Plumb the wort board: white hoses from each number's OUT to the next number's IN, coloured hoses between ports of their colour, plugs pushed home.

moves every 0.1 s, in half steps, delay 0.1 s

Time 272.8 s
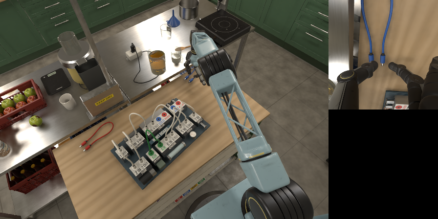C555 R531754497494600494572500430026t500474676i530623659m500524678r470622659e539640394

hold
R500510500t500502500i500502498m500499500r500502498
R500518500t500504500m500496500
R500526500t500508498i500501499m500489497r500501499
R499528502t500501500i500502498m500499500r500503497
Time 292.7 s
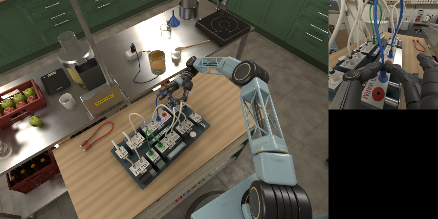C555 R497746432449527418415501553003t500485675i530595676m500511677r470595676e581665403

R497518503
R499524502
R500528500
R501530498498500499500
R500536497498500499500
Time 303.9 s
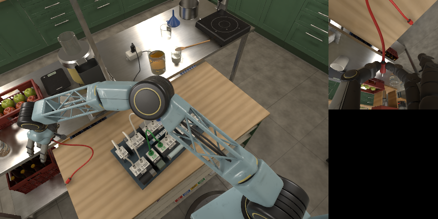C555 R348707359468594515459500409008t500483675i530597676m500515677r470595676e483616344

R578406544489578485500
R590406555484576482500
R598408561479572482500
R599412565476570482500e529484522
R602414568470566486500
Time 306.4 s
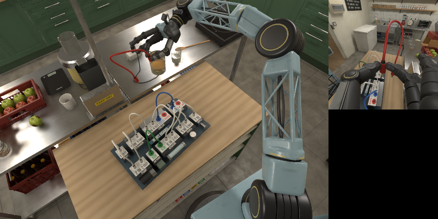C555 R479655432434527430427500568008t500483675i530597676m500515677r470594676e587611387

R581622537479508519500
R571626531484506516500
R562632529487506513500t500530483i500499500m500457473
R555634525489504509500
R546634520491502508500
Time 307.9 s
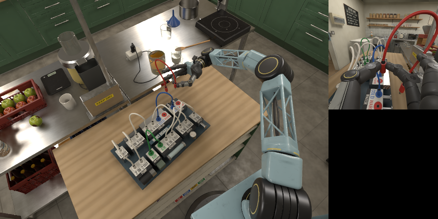C555 R503714443427503432432501573008t500483674i530594676m500515677r470594676e602656399

R500518500
R500532500
R500526500
hold
R500498500
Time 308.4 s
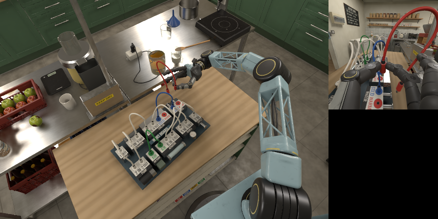C555 R503719443427503432432501573008t500483674i530594676m500515677r470594676e601659400

hold
hold
hold
hold
hold
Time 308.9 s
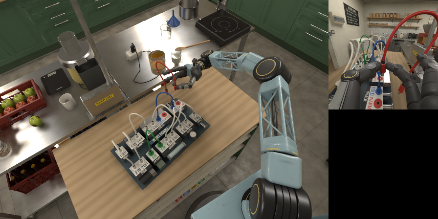C555 R503719443427503432432501573008t500483674i530594676m500515677r470594676e601659400

hold
hold
R500502500
R500518503
R499536504502500501500
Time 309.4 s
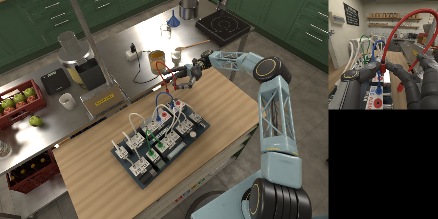C555 R503720443427504432432501573008t500483674i530594676m500515677r470594676e600660400

R499554507
R499562507
R499566507
R498564506503500500500
R501562498504500498500
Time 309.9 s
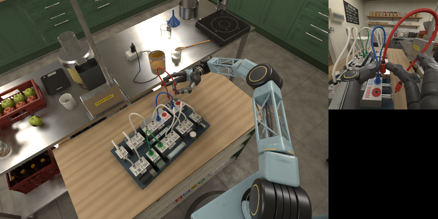C555 R503736444427504432432500573008t500483674i530594676m500515677r470594676e596673402

R508558491508502494500
R514546480513502490500
R516526474515500489500
R511510481511500491500
hold
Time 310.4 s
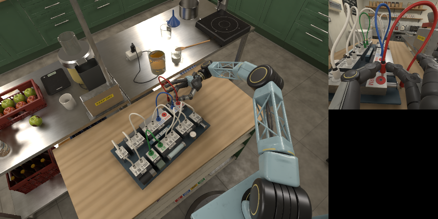C555 R505746440427514433432498573008t500483674i530594676m500515677r470594676e598672401

hold
hold
hold
hold
hold
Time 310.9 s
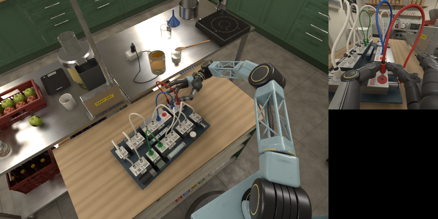C555 R505746440427516433432498574008t500483674i530594676m500515677r470594676e599669401

hold
hold
R500506500
R502514501502498501500
R500518500
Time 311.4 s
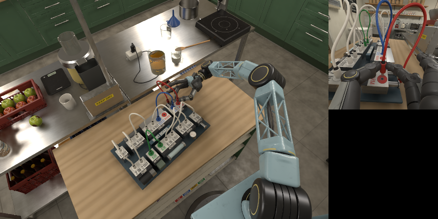C555 R506747440427516433432498574008t500483674i530594676m500515677r470594676e599669401

R500514500
R501510498
R500510500
R500510503
R500508503
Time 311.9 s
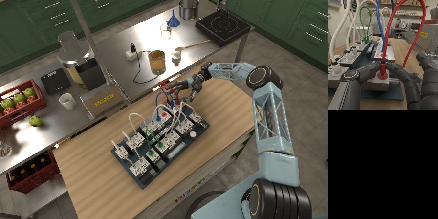C555 R506750441428516433432497573008t500483674i530594676m500515677r470594676e598673401

R503508503504500495500
R502510501506500492500
R502512501511500491500
R502516501511502491500
R502520501508502494500
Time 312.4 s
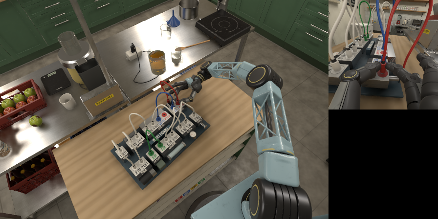C555 R506752441429523434432497573008t500483674i530594676m500515677r470594676e597669401

R502528501
R500536503
R500538500
hold
hold
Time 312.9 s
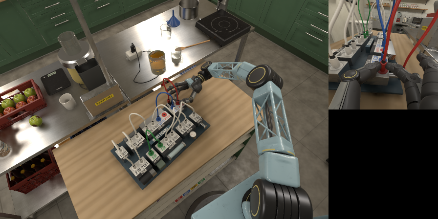C555 R506754441428524434432496573008t500483674i530594676m500515677r470594676e597671401

R498516496
R498510496
R497508497
hold
hold
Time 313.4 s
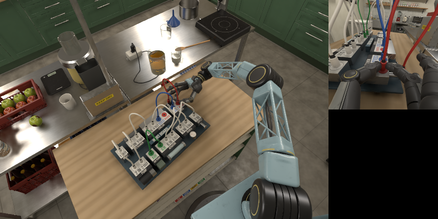C555 R506754441428524435432497573008t500484674i530594676m500515677r470594676e597670401

hold
R498504496
R498498496
hold
R497498497
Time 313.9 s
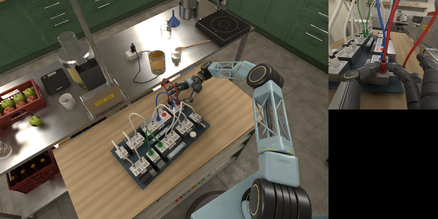C555 R506754441429525435432497573008t500484674i530594676m500515677r470594676e597669401

hold
hold
R500498497t500515494m500476489
R500496500t500499500m500499500
R503494503m500500501
R509492508m500500499
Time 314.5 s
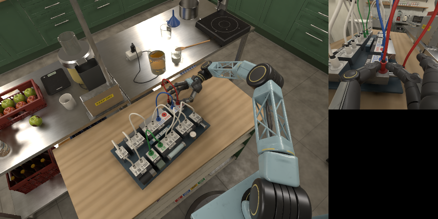C555 R506754442429525435432497573011t500481675i530594676m500516678r470594676e597669401

R521484518501500498500t500500499m500500499
R530482530503502497500t500499500i500502499m500501499r500502499
R523484532508512491500t500494501i500513494m500507501r500513494
R508488531514522483500t500491501i500517491m500509501r500517491
R497488529520532473500t500492501i500520488m500508501r500517490
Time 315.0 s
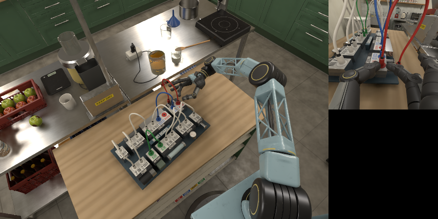C555 R511750448426533442437497578019t500478675i530604671m500521677r470605672e601662400

R493492530524540465500t500494501i500518488r500514490
R491494532523542460500i500514490r500514490
R490494531523542457500i500508493r500511491
R487494531520542454500i500503497m500501500
R484496531516542453500i500502498
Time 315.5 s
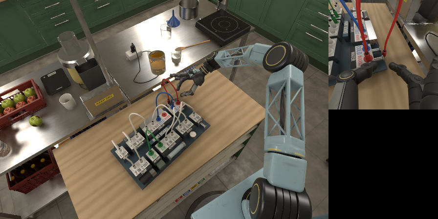C555 R509750458428566477468498595029t500473676i530621660m500525678r470623658e601631394

R483496530511540452500t500499500i500505496
R484498528509538452500r500501499e392406470
R484498526506536453500i500503497e390426473
R487498525503534453500e388446474
R486498522501532452500e383462478
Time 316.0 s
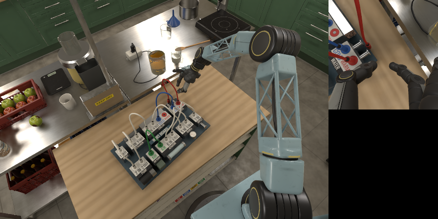C555 R507749465453588499497500600031t500472676i530625657m500526678r470624657e582612388

R486498520499532452500e379478479
R486498517496532452500e379496485
R487500513491532451500e386518493
R485502508488534448500e391538500
R480502499484536447500e382556500
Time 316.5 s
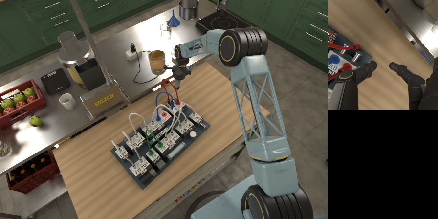C555 R504749469491600502525500597031t500472676i530625657m500526678r470625657e554609385

R469504490481536448500e375576500
R458506478479536451500
R449508470478536455500
R446508465477532462500e398622500
R444510461477528468500e412628499
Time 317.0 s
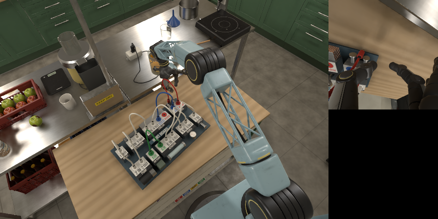C555 R495750464530593479557501582031t500472676i530625657m500526678r470625657e522634386

R444510461479526472500
R451512462481524476500
R460512464483522480500
R474514468486516486500
R489516473491508492500
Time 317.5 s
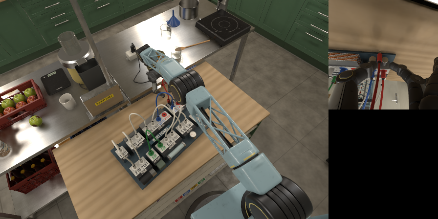C555 R483752455539582459572499569031t500472676i530625657m500526678r470625657e511662386

R500510482494504498500
hold
hold
hold
R509504495498498499500t500503500m500497500
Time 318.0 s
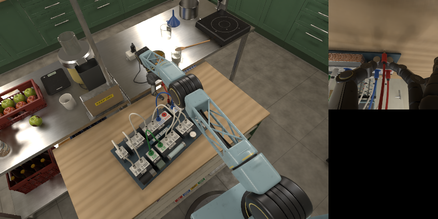C555 R483753452539581457574500568031t500472676i530625657m500526678r470625657e511663386

R517510489t500505500m500495500
R520512485
R516510487498500499500t500505500m500495500
R509508492t500505500m500495500
Rm500495500
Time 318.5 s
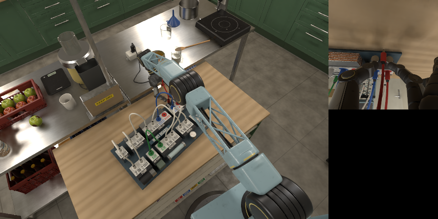C555 R487756450541580456573500568019t500478676i530625657m500520678r470625657e512658386

Rt500505500m500495500
Rt500504500m500495500
Rt500504500m500495500
Rt500504500m500495500
Rt500504500m500495500
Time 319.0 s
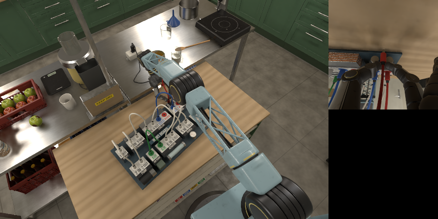C555 R487756450541580456573500568006t500483676i530625657m500513678r470625657e512658386

Rt500505500m500499500
Rt500506498i500499501m500489496r500499501
R500498500t500519491i500493506m500470484r500495504
R500490500t500530483m500455470r500493506
R500476500t500532481i500492506m500452466r500492506
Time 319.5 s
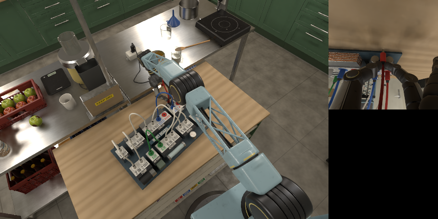C555 R487755450541580456573500568003t500485676i530620661m500512678r470621660e512657386

R500458500i500492506r500492506
R500446497i500492506r500492506
R495442496i500492505r500492505
R486450491i500492505r500492505
R464470478497496497500i500492505r500492505
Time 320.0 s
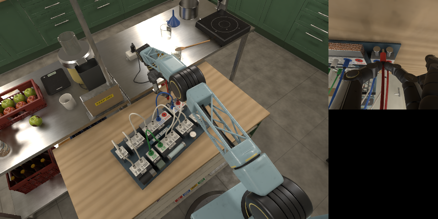C555 R486744449541580456573500568003t500486676i530610668m500512678r470610668e512650385

R441488458495492496500i500492505r500492505
R422494434497484497500i500492505r500492504
R419486419498476499500i500493504r500492504
R433476418500474500500r500493504
R455476429502476501500r500495503
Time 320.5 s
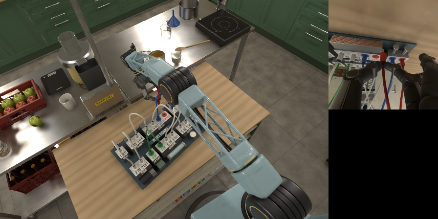C555 R470740435547579460564500577003t500486676i530599675m500512678r470599674e502644377

R494486448503480503500e496420465
R529496462503486505500i500499500e514418478
R554504467502492504500e526422485
R559506464i500499500
R551506467i500498501
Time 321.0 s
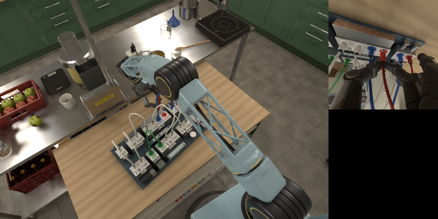C555 R474739423550581469553500585003t500486676i530596676m500512678r470595676e501624368

R536502478
R519500490
R508500496i500499500
hold
hold
Rm500452467
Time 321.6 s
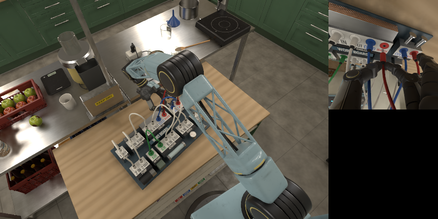C555 R480739419550581468553500585003t500486676i530594676m500512678r470595676e504616366

R500500500
R499504502
R499508504
R499510507
R499510507
R499510504
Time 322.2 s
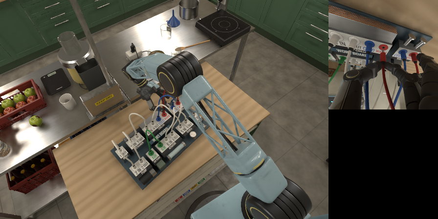C555 R480741420550580468553500585003t500486676i530594676m500512678r470595676e504618367

R502512501
R504510498
R507508498
R508506496
R507508495
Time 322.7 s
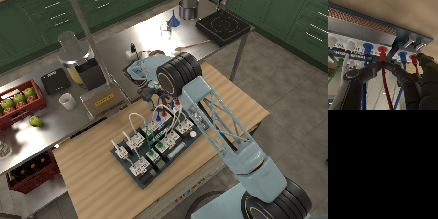C555 R481743420550581468553500585003t500486676i530594676m500512678r470595676e504619368

R507508495
R504508495
R500508497503500500500
R496510499504500498500
R493512499505500497500
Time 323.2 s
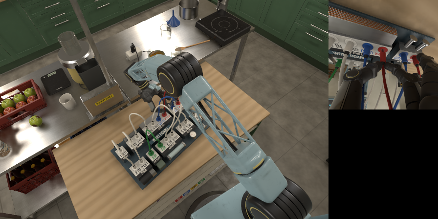C555 R481745420550581469553499585002t500486675i530594676m500512678r470595676e503619367

R494514498
R497514497
R500512497
hold
hold
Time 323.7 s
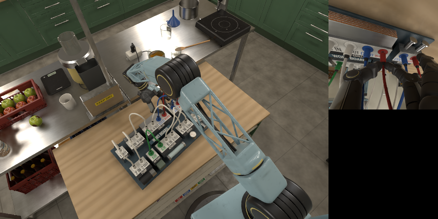C555 R480746420551581470553497585002t500486675i530594676m500512678r470595676e502620367

hold
hold
R500516500
R501522498
R500528497
R500532497
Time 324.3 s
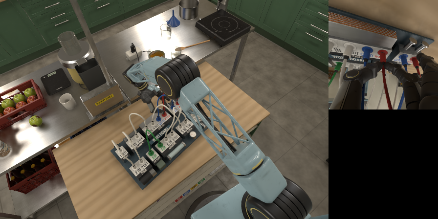C555 R480747420551581470553497585002t500486675i530594676m500512678r470595676e502621367

R501532498
R503534497
R503536497
R503532497
R503520497
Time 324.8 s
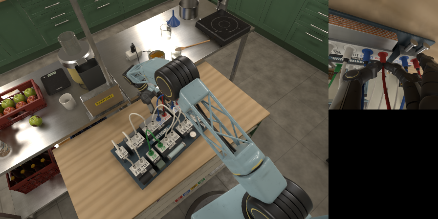C555 R480748420551580470553497585002t500486675i530594676m500512677r470595676e501622367

R503508497
R503498497
R503488497
R503488497
hold
